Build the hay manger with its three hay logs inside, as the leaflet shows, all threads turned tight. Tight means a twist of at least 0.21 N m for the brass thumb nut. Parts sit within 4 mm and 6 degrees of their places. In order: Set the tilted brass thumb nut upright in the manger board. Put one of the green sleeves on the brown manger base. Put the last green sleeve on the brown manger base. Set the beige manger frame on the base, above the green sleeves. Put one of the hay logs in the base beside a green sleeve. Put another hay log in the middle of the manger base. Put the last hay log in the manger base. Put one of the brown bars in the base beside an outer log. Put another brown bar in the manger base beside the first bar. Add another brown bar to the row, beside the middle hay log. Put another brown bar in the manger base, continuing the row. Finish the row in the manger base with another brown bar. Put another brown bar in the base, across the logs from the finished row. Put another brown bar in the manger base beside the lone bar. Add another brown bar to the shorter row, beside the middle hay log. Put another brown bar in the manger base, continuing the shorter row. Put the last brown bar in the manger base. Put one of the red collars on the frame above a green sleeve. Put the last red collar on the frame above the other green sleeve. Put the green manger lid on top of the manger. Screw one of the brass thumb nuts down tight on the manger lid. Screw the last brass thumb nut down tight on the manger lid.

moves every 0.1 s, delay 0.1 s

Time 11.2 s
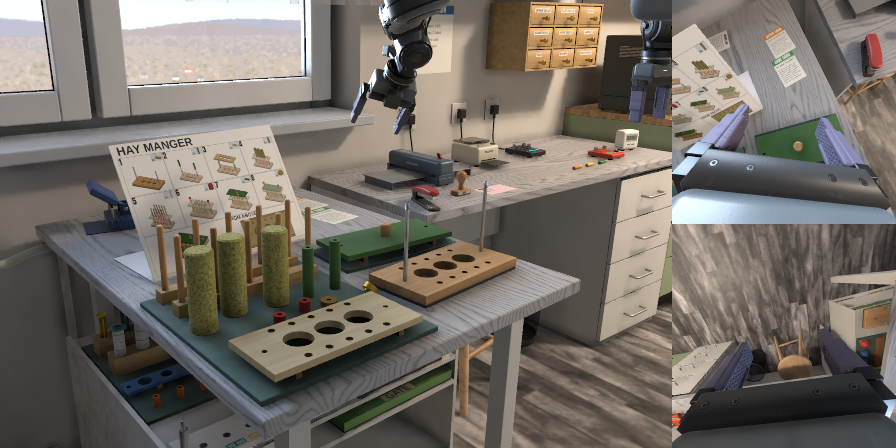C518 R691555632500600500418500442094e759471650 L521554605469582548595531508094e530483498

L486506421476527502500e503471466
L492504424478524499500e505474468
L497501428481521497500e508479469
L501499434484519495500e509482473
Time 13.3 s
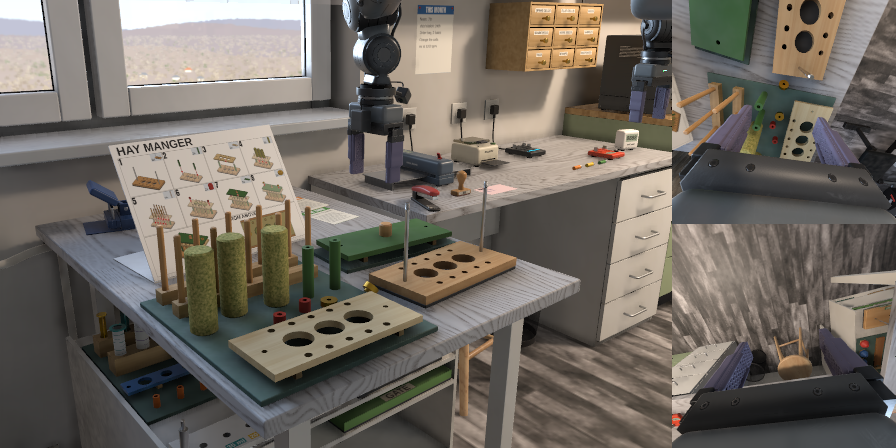C518 R691555632500600500418500442094e759471650 L519569530499600499564500423079e536462469

L501549500499501502500e492518519
L501543500499501502500
L499535501499500502500
L501530499
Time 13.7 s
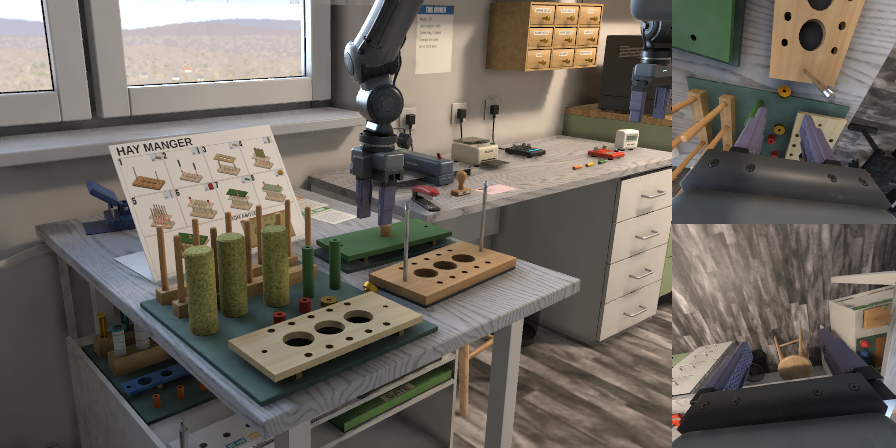C518 R691555632500600500418500442094e759471650 L519589530497600497564500423048e533470477

L501527500500500501500
L500525500
L500525501
L500525500
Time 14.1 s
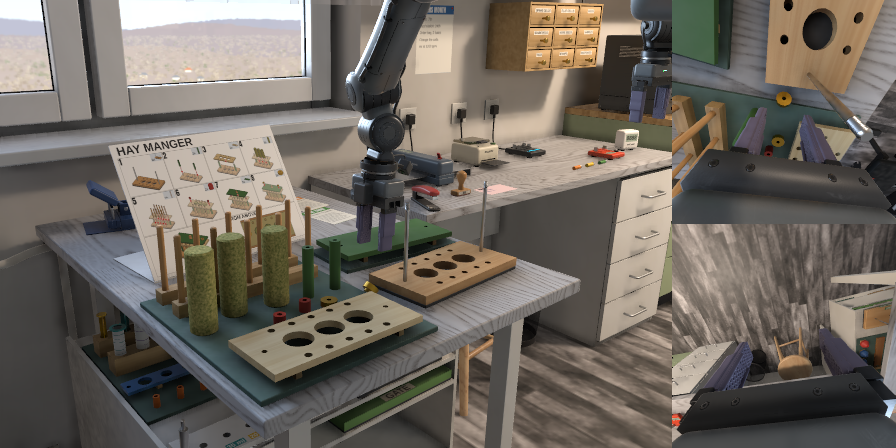C518 R691555632500600500418500442094e759471650 L519601531496600496564500423048e532477482

L500524500
L501519500
L501513501
L500507500
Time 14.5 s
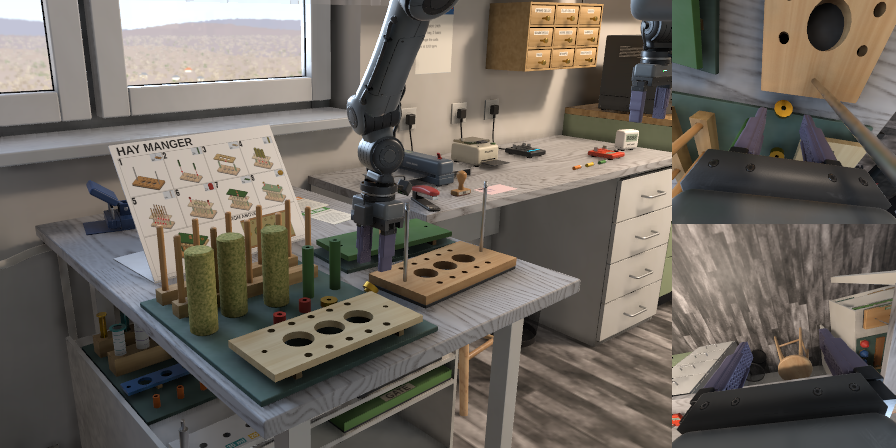C518 R691555632500600500418500442094e759471650 L519610531496600496564500423048e532482486

hold
hold
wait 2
L500506500
L499513500
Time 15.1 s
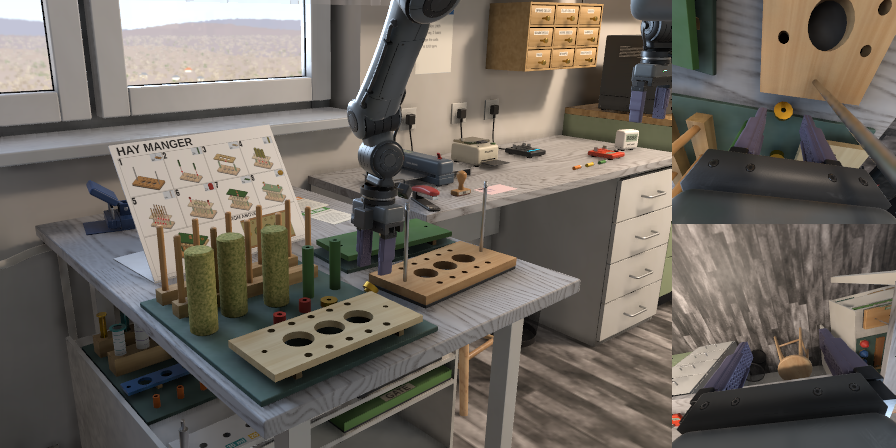C518 R691555632500600500418500442094e759471650 L519612531496600497564500423048e533484487

L500515500
L500514500
L500513500
L500512501
